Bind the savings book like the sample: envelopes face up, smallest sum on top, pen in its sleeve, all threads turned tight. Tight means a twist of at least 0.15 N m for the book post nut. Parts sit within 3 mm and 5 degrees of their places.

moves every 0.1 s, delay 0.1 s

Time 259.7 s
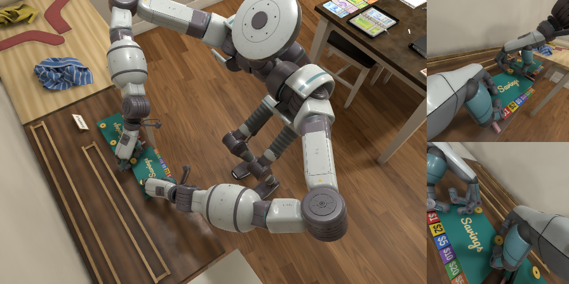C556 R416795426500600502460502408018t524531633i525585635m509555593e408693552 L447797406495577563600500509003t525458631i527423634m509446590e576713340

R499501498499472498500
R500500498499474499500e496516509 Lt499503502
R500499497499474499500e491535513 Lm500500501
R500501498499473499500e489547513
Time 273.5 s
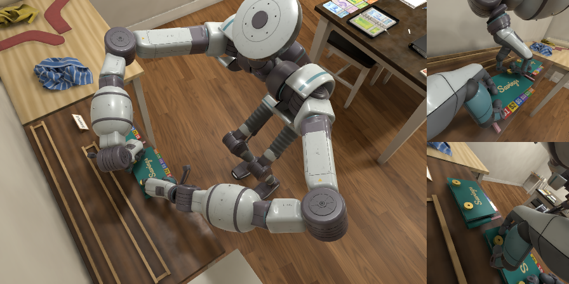C556 R419795426499600500534501594018t524531633i525585635m509555593e409712504 L447797406495577563600500509006t526460632i526422634m509446591e576713340

hold
Rt500503500i500497500
Rt500505500i500495500
hold
R499501499i501495500
Rt500497500i500495500
Ri500495500
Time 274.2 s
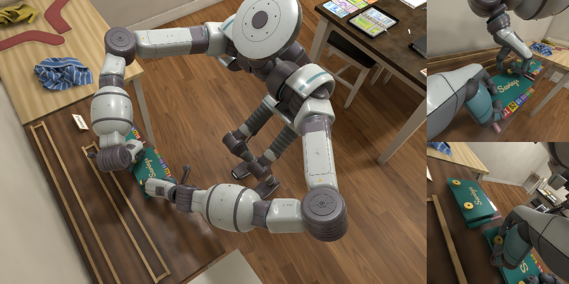C556 R418795426499600500534501594011t524535633i526579635m509555593e409712503 L447797406495577563600500509006t526460632i526422634m509446591e576713340

Rt500498500i500500501
R500501500500502500500t500503499i500498499m500500499
R500501499500512500500t501508498i501495497m500499496
R499501499500525500500t501509497i502492496e497504507
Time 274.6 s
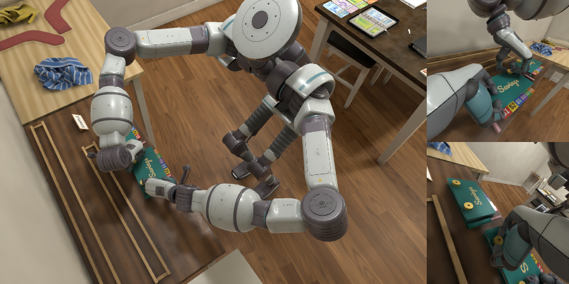C556 R419795426498600500536501593011t524534633i526576635m509555592e408713504 L447797406495577563600500509006t526460632i526422634m509446591e576713340

R498501498499541500500m500500496
R498501498499553500500t501508498i501492497m500500496e491508527
R497501498499561499500m500500496e490505539
R497501498500563499500m500500496
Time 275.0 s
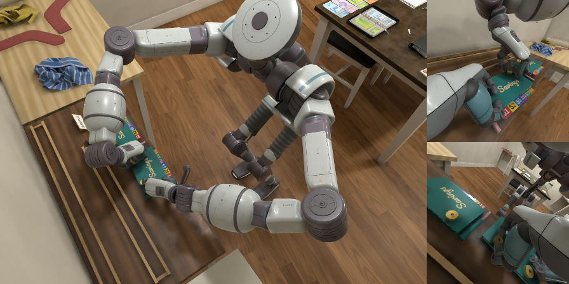C556 R418796425497600500582502557008t524536633i527576635m509554587e405715513 L447797406495577563600500509006t526460632i526422634m509446591e577714340

R496500498499563499500t501508497m500500496e492498555
R497501500499563499500e494494560
R497500500499562500500m500500496
R497501501499561500500e501487560
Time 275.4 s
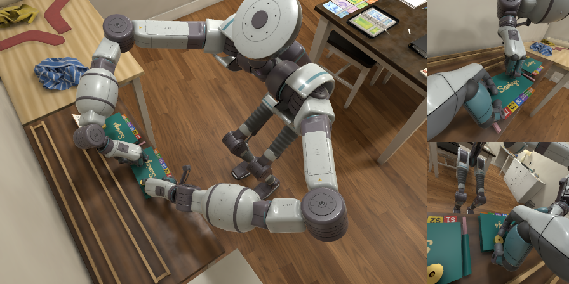C556 R417796424498600503597503474007t523537633i527575635m509554582e403713534 L447797406495577563600500509006t526460632i526422634m509446591e576713340

R497501501498556500500e505478552
R498501502497551500500m500502498
R498501502498544500500e510466527
R498500501498534500500
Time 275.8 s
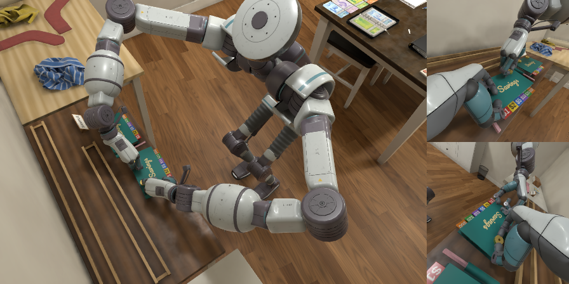C556 R416796425500600503553502415008t523537632i527575635m509555579e405702549 L447797406495577563600500509006t526460632i526422635m509446591e576713340

R499501501499526500500e512461502
R499501501499522501500
R499501501500522501500
R499501501500522501500
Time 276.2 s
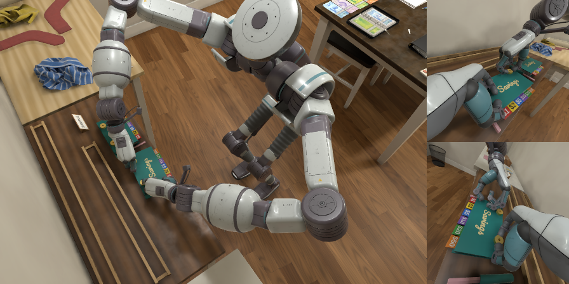C556 R416795425501600502519502402008t523537632i527576635m509556578e410686548 L447797406495577564600500509006t526460632i526422634m509446591e576713340

R499501502500520501500e519458480
R499501502500518501500e510480491
R499502502500517500500e503494499
R499502501500516500500e500500502
